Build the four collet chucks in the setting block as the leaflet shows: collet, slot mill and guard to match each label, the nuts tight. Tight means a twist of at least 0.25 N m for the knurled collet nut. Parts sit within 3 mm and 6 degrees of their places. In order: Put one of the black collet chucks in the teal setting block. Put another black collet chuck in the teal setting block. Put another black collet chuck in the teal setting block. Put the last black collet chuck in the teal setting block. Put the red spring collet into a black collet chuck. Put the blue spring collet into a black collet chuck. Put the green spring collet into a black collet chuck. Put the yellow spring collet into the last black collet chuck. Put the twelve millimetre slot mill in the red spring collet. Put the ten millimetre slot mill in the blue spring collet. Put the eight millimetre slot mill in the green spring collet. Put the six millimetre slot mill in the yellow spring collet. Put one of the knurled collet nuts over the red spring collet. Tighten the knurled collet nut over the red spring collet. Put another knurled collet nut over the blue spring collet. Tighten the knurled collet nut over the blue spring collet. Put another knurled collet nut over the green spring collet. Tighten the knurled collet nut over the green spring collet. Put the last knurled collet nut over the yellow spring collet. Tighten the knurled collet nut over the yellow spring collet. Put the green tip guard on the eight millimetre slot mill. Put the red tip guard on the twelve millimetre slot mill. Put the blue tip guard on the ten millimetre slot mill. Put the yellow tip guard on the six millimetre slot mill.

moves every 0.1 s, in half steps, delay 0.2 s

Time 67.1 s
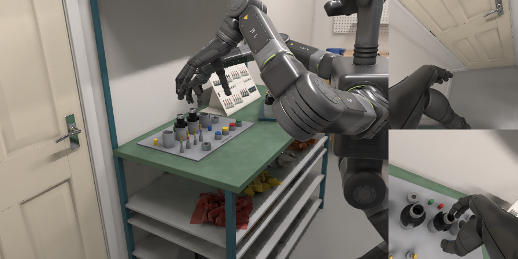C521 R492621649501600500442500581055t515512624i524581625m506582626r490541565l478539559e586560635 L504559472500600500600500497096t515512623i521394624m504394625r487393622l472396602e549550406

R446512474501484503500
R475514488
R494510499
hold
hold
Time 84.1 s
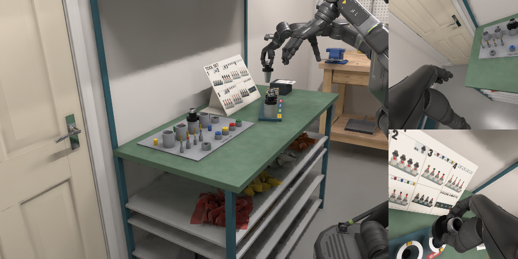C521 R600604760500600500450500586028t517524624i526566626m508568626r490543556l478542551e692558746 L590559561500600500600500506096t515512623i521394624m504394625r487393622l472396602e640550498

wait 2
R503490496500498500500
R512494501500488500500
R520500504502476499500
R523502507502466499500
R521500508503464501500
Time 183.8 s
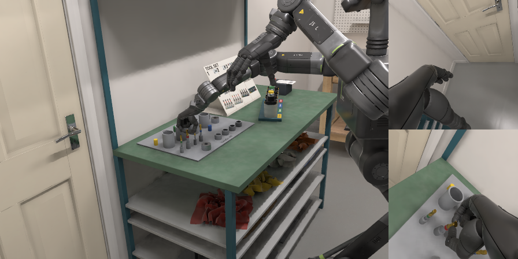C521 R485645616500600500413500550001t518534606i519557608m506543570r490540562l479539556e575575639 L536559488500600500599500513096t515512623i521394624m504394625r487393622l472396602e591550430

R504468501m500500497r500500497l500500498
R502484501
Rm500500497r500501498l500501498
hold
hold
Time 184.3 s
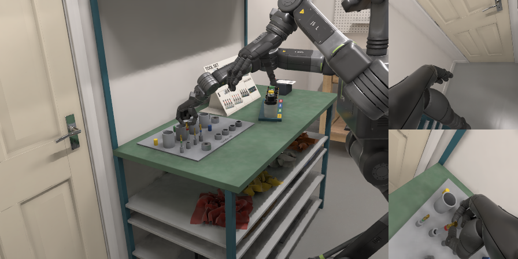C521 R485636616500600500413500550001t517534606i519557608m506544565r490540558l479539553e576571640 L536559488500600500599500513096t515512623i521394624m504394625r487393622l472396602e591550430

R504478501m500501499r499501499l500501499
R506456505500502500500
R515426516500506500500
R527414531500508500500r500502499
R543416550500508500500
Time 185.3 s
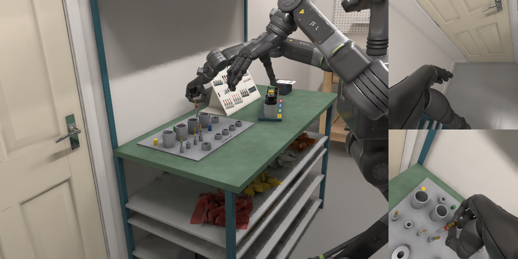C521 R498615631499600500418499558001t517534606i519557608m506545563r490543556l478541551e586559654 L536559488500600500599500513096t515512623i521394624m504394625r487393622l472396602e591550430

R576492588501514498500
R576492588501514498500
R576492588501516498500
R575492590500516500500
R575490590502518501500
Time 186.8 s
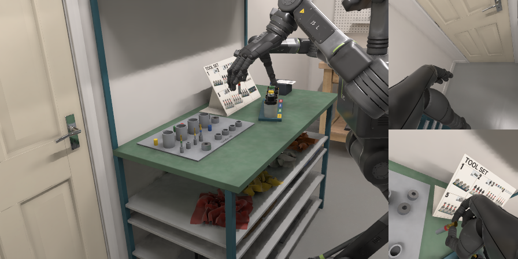C521 R554611699499600503449497586001t517534606i519557608m506545563r490543556l478541551e644570686 L537559488500600500599500513096t515512623i521394624m504394625r487393622l472396602e591550430

R575492587503516500500
R572492587503516500500
R575492587501516498500
R575490587501516498500e536524492
R575490587502516501500e533524493
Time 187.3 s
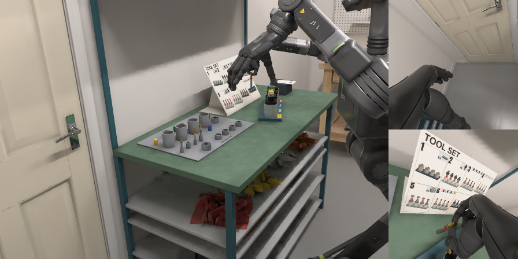C521 R574609723499600504463496593001t518534606i519556608m506545563r490543556l478542551e660577685 L537559488500600500599500513096t515512623i521394624m504394625r487393622l472396602e591550430

R572490587502514501500e525522494
R572492587503512500500
R572492584501512498500
R573490586503512500500
R572490584503512500500
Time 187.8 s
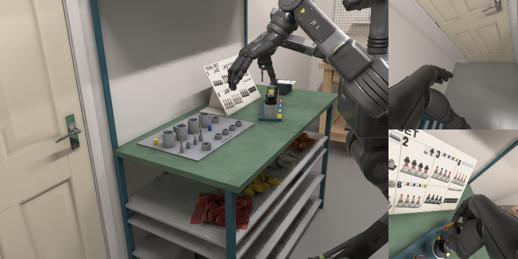C521 R593607746500600504475496597001t518534606i519556608m506545563r490543556l478542551e667581684 L537559488500600500599500513096t515512623i521394624m504394625r487393622l472396602e591550429

R571494582503510500500
R558498569
R544504554502504501500
R524508531
R509508512
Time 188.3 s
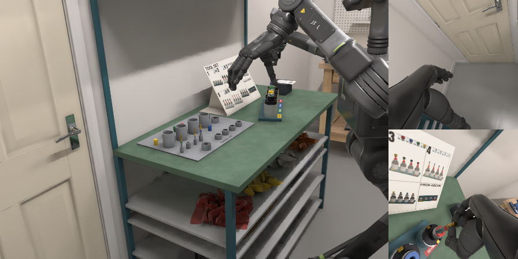C521 R609607765499600505481495598001t518534606i519556608m506545563r490543556l478542551e667581684 L537559488500600500599500513096t515512623i521394624m504394625r487393622l472396602e591550429

R500504500
Re498508499
R498498499501500498500
hold
hold
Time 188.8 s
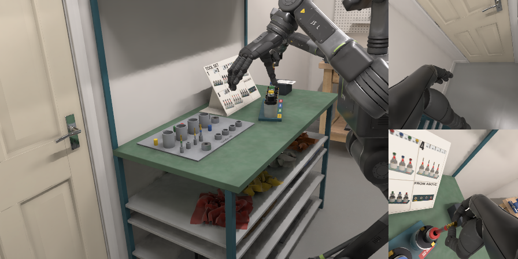C521 R610609767499600505482495598001t518534606i519556608m506545563r490543556l478542551e667581684 L537559488500600500599500513096t515512623i521394624m504394625r487393622l472396602e591550429

R499496494
R499496492
R499500494
R500504497
R498506499
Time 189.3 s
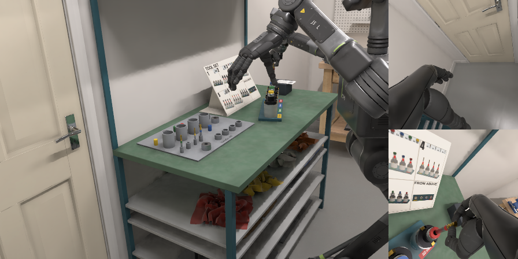C521 R610609767500600505482495598001t518534606i519556608m506545563r490543556l478542551e667582684 L537559488500600500599500513096t515512623i521394624m504394625r487393622l472396602e591550429

R500506497
R500504497
R500504497
R497502498
hold
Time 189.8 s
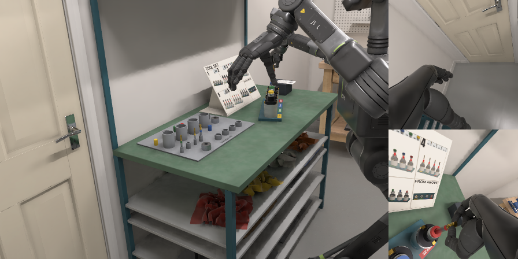C521 R611611767500600505482495598001t518534606i519556608m506545563r490543556l478542551e668582684 L537559488500600500599500513096t515512623i521394624m504394625r487393622l472396602e591550429

hold
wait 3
R496496495
hold
R496496495
hold
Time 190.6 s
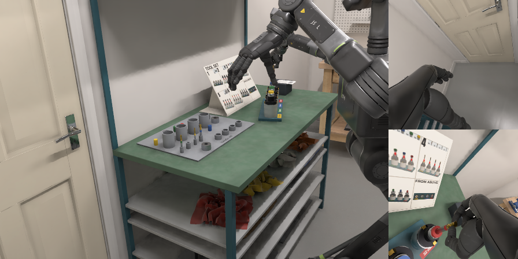C521 R610611766500600505482495598001t518534606i519556608m506545563r490543556l478542551e668582684 L537559488500600500599500513096t515512623i521394624m504394625r487393622l472396602e591550429

hold
R498512499
R498526499
R500536500
R498534499
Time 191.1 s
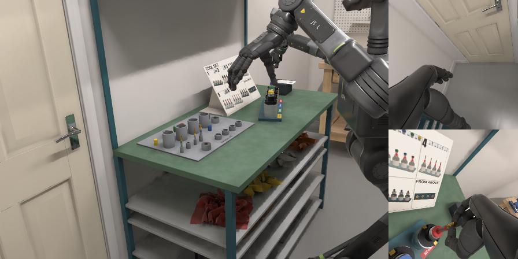C521 R610612766500600506482495598002t518534606i519556608m506545563r490543556l478542551e668582684 L537559488500600500599500513096t515512623i521394624m504394625r487393622l472396602e591550429

R498526499
R498514499t499503499
R498504499
hold
hold
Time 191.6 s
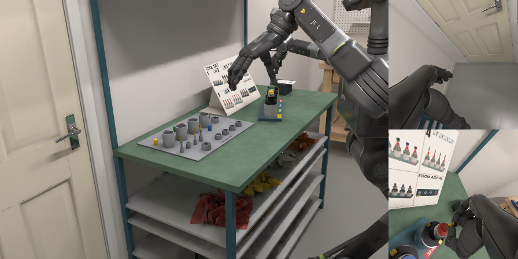C521 R610620766500600505482495598002t518534606i519556608m506545563r490543556l478542551e669583683 L537559488500600500599500513096t515512623i521394624m504394625r487393622l472396602e591550429

hold
Rt500502499i500497498
Rt501500500i500499500
Rt500499500i500501500
Rt500498500i500502500
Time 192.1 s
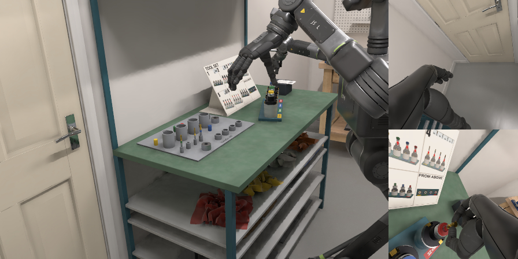C521 R610620766500600505482495598002t517534606i519556608m506545563r490543556l478542551e669583683 L537559488500600500599500513096t515512623i521394624m504394625r487393622l472396602e591550429

Rt500497499i500502499
Rt500497500i500503500
Rt500494500i499508500m500499504r500499504l501498502
Rt500496500m500500506l500499503
Rt500498500m500500506r500498507l501498505
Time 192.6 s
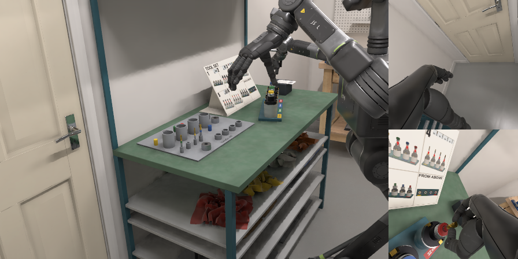C521 R610620766500600505482495598006t517531606i518560608m506545563r490543556l478542551e669583683 L537559488500600500599500513096t515512623i521394624m504394625r487393622l472396602e591550429

Rm500500506l500499504
R498488496m500499505r500501503
R495470494r500500502l500500502
R479462474500498500500m500500502r500500502
R456470446500496500500r500499502l500500502e497508500
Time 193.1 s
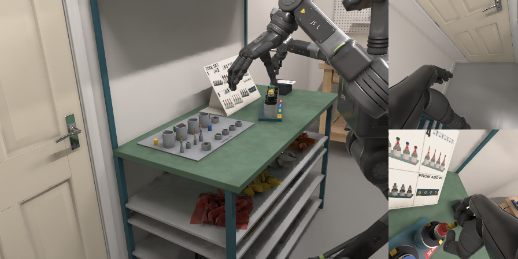C521 R610619766500600505482495598013t517527606i517567608m506543572r490541563l478540557e669583683 L537559488500600500599500513096t515512623i521394624m504394625r487393622l472396602e591550429

R435488423500494500500
R425502410498492499500l501500501
R423512409498492499500
R422514408497490500500l501499501
R422514408497490500500
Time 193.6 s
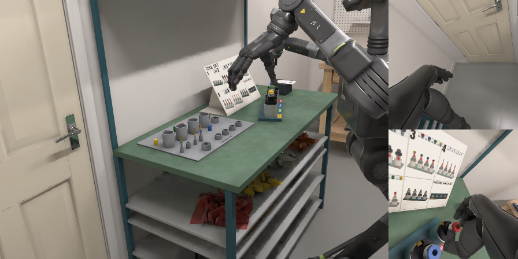C521 R597615751500600505477495597013t517527606i517567608m506543574r490541566l479540559e669583683 L537559488500600500599500513096t515512623i521394624m504394625r487393622l472396602e591550429

R425514408497488500500
R425514408498488499500
R423514409498488499500
R422512408497488500500
R423514409497488500500
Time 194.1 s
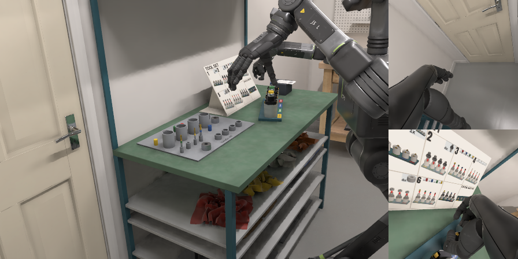C521 R580619730499600504470496595013t517527606i517567608m506543574r490540566l479539560e664580685 L537559488500600500599500513096t515512623i521394624m504394625r487393622l472396602e591550430

R423514406497486500500
R425514408498486499500
R423512409500486500500e430466500 Le500500500
R423512409500488500500
R423510409499488502500
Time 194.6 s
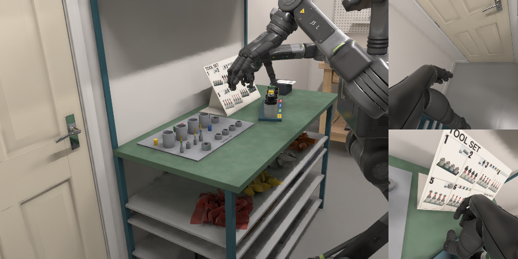C521 R561623707499600503459497591013t517527606i517567608m506543574r490540566l479539560e651574686 L537559488500600500599500513096t515512623i521394624m504394625r487393622l472396602e591550430

R426516409497486500500
R426514409497486500500
R425512408498488499500
R425512408498488499500e409478468
R425514410498488499500e412480463
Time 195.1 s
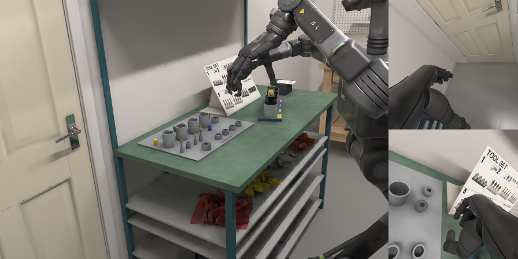C521 R542627685499600502449498586013t517527606i517567608m506543574r490540566l479539560e631566683 L537559488500600500599500513096t515512623i521394624m504394625r487393622l472396602e591550430

R425514410499488502500
R426512409499488502500
R426512409499490502500
R428514410500490500500
R425514410500492500500
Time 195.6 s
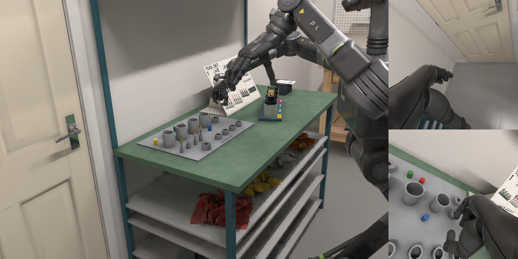C521 R521631660500600501440499580013t517527606i517567608m506543574r490540566l479539560e604563671 L536559488500600500599500513096t515512623i521394624m504394625r487393622l472396602e591550430

R427514412500492500500
R433514419499494502500
R448516433499494502500
R467518455
R484516478
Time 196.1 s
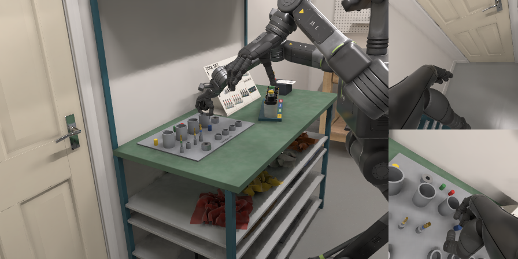C521 R504635640500600500435500576013t517527606i517567608m506543574r490540566l479539560e588565657 L536559488500600500599500513096t515512623i521394624m504394625r487393622l472396602e591550430

R496510495
hold
hold
R502498501
hold
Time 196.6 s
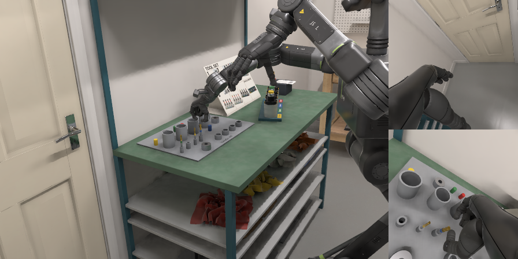C521 R499639634500600500434500575013t517527606i517567608m506543574r490540566l479539560e583568651 L536559488500600500599500513096t515512623i521394624m504394625r487393622l472396602e591550430

hold
hold
R503498502
R505498504
R505498504
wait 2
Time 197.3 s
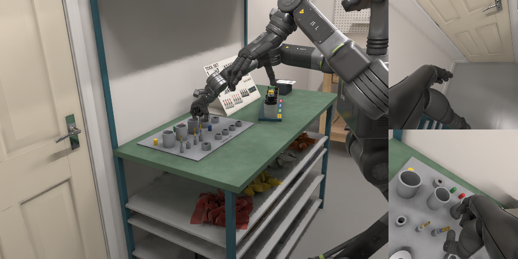C521 R499639634500600500434500575013t517527606i517567608m506543574r490540566l479539560e583568652 L536559488500600500599500513096t515512623i521394624m504394625r487393622l472396602e591550430

R504508501
R504520501
R503530502
R502532501
R502528501
R503520500
